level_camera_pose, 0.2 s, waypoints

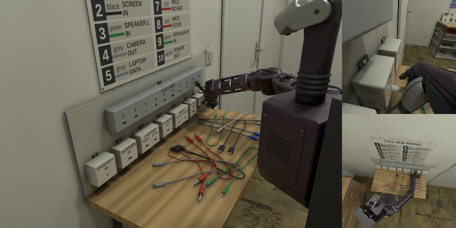R 142 501 1235, -46 82 35, 68 7 73, 52, tips 12 -5 105, 13 82 106, 6 37 61, -8 34 55, -18 33 49. Base. Camera 1422, -2 40 92, 100 5 0
R536625559454582535568507573052t500500500i500500500m500500500r500500500l500500500 B500500500

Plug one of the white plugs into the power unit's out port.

R539624557454582535568507573056t501497499i500503499m499500502r500500503 B500500499
